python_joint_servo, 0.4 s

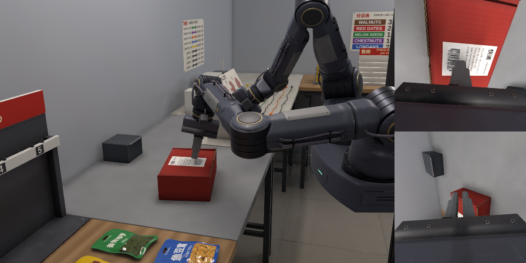R joints -59 58 -81 141 -38 -47 -35, 451 -235 168, 77 -5 -64, -64 4 -77, 8. L joints 9 92 83 79 -109 96 -24, 551 -40 104, 21 -1 -98, 98 -3 21, 0. Torso joints 563. Base. Camera 455 1141 545, 7 -95 -29, -100 -7 -2
right.servo_j([-1.029, 1.008, -1.408, 2.457, -0.664, -0.817, -0.608])
right.gripper.move(0.008)
left.servo_j([0.162, 1.614, 1.449, 1.372, -1.909, 1.684, -0.419])
left.gripper.move(0.000)
torso.move(0.563)
base.move(0.000, 0.000, 0.000)

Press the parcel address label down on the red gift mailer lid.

right.servo_j([-1.026, 1.013, -1.403, 2.456, -0.658, -0.821, -0.608])
right.gripper.move(0.009)
left.servo_j([0.196, 1.636, 1.424, 1.449, -1.923, 1.675, -0.365])
